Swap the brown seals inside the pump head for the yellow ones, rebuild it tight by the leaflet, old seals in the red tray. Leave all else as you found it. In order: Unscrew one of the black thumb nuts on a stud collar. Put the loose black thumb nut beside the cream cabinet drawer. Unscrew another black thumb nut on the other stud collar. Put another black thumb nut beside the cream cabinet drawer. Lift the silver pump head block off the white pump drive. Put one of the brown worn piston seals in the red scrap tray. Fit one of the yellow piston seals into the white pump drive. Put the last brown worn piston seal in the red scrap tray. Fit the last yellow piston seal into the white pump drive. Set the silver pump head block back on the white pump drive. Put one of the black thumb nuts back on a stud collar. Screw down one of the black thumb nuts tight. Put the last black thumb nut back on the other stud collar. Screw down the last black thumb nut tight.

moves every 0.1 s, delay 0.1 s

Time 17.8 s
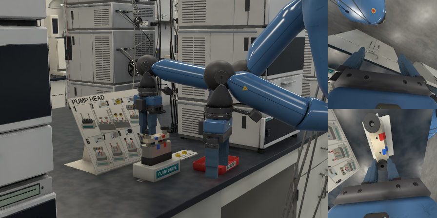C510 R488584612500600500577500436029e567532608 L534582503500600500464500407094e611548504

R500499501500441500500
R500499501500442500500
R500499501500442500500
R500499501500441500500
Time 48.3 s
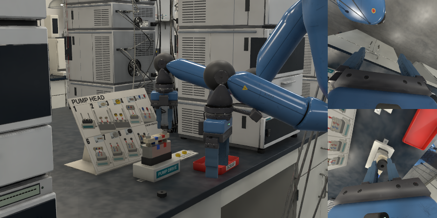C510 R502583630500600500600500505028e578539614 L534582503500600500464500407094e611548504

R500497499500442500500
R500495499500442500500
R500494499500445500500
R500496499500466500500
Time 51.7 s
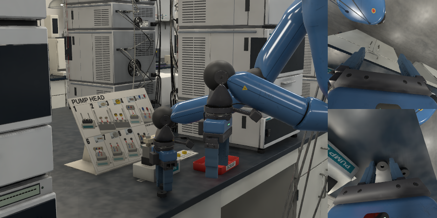C510 R502623584500600500545500410040e576538596 L534582503500600500464500407094e611548504

R500488501
R500475503500498500528
R499463509500495500500
R498454515500492500500
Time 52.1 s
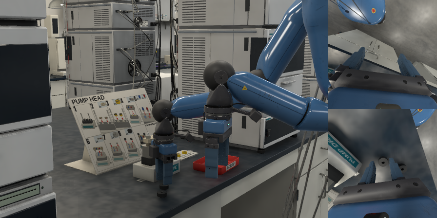C510 R501616585500600500547500412040e578539597 L534582503500600500464500407094e611548504

R497451519500490500500
R497451521500490499500
R496451522500489499500
R495453524500489500500
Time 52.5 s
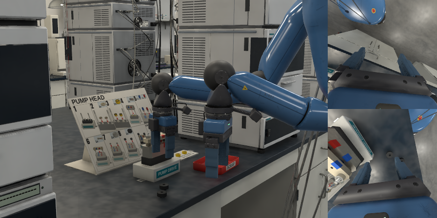C510 R500594593500600500559500419068e580541600 L534582503500600500464500407094e611548504

R494463533500488500500
R493474542500488499500
R492486546500489499500
R492498545501491500500
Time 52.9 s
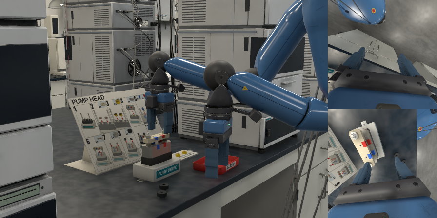C510 R497580609500600499572500431068e576539605 L534582503500600500464500407094e611548504

R494509533501493500500
R497519519500496500500
R499531508
R500538502
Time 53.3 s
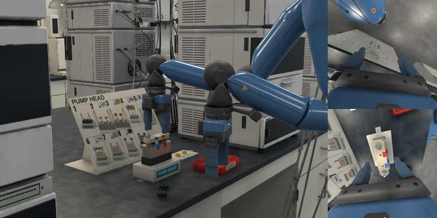C510 R495586621500600499578500437068e573537611 L534582504500600500464500407094e611548504

R500534500501500500500
R500525500
R500513500
hold
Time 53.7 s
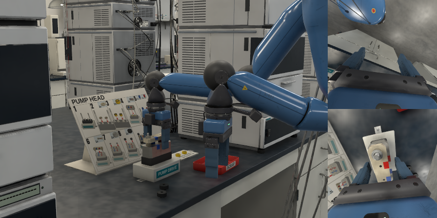C510 R495599621500600500578500438068e574537611 L534582503500600500464500407094e611548504

hold
R500499499500500500460
R500500499500500500460
R500500500500500500460
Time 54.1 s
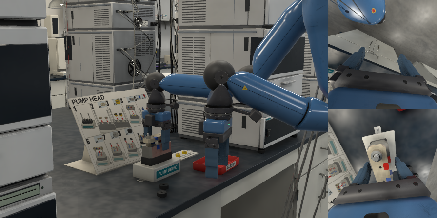C510 R495600621500600500578500437068e574537611 L534582503500600500464500407094e611548504

hold
hold
R500499500500500500460
R500499500500500501490
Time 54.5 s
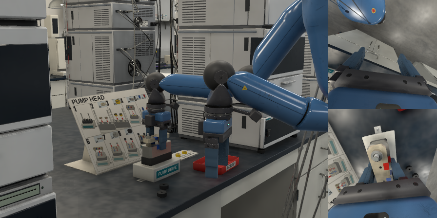C510 R495600621500600500578500438046e574537611 L534582503500600500464500407094e611548504

R500499500500500501490
R500499500500500500490
hold
hold
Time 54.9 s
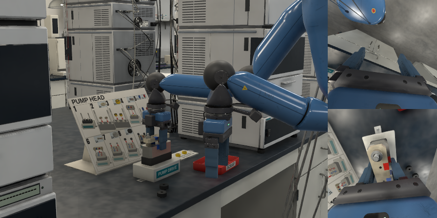C510 R495600621500600500578500438046e574537611 L534582503500600500464500407094e611548504

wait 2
R500492500
R500484500
R500471500
R500459500
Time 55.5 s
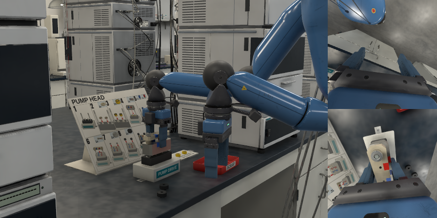C510 R495596621500600500578500438046e574537611 L534582504500600500464500407094e611548504

R500455500
R501457499
R502464498
R505472496
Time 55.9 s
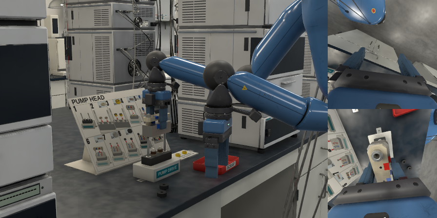C510 R495579621500600500578500438046e573537611 L534582504500600500464500407094e611548504

R515484487
R526494479
R534505473
R535514472
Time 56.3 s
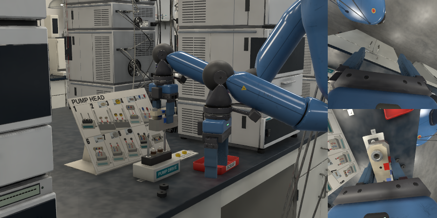C510 R503575615500600500578500438046e577539609 L534582504500600500464500407094e611548504

R528529478
R518542486
R512548491
R510548492
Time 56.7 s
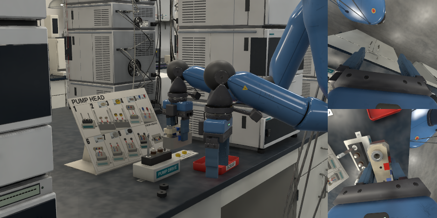C510 R514591606500600500578500438046e591546605 L534582503500600500464500407094e611548504

R509547493
R508544494
R505534496
R502523498
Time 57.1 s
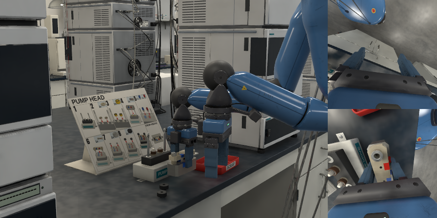C510 R517612604500600500578500438046e597548604 L534582504500600500464500407094e611548504

R500514500
R499511500500500500520
R500505500
hold
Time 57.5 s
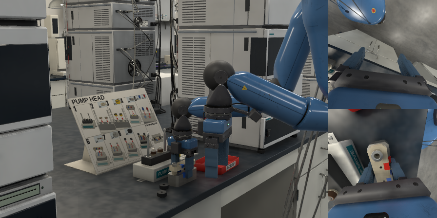C510 R517619603500600500578500438047e596548604 L534582504500600500464500407094e611548504

R501501500
hold
hold
hold
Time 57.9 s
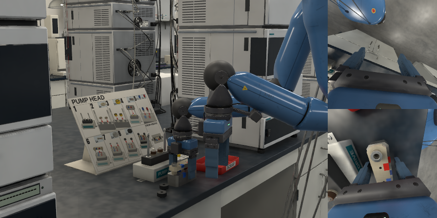C510 R517620603500600500578500438066e596548604 L534582503500600500464500407094e611548504

hold
hold
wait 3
R501488500
R501473500
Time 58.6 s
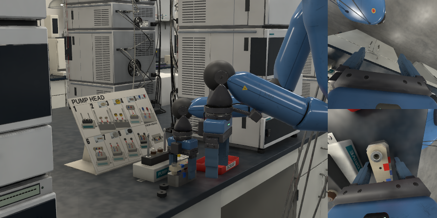C510 R517620603500600500578500438066e596548604 L534582503500600500464500407094e611548504

R500460500
R499453502500500500466
R490457512
R479467524
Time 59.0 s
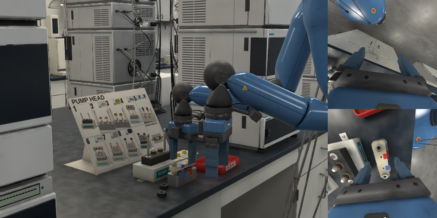C510 R517606603500600500578500438066e597548604 L534582503500600500464500407094e611548504

R470481534
R465493538
R469499534
R476501527
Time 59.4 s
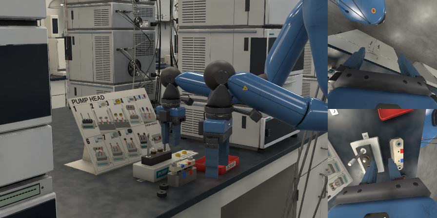C510 R505594617500600500578500438032e584543608 L534582503500600500464500407094e611548504

R486508516
R494516507
R498520502
R500519501
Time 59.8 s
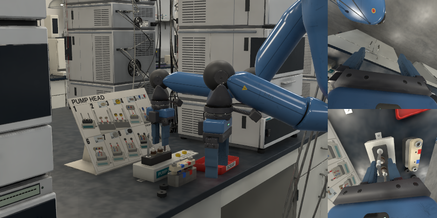C510 R498598625500600500578500438032e577539612 L534582504500600500464500407094e611548504

R500511500
hold
R500500500
R501500500500500500468
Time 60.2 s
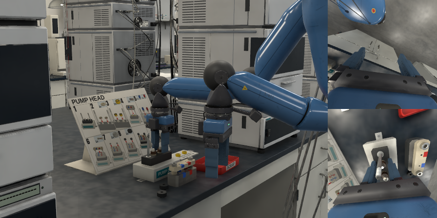C510 R498603625500600500578500438032e577539612 L534582504500600500464500407094e611548504

hold
hold
hold
hold
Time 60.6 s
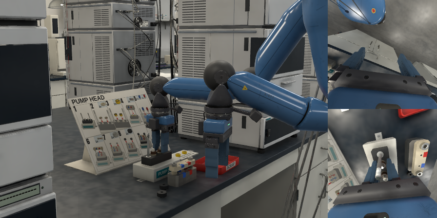C510 R498604625500600500578500438027e577539612 L534582503500600500464500407094e611548504

hold
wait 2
R500489500
R500479499
R503478497
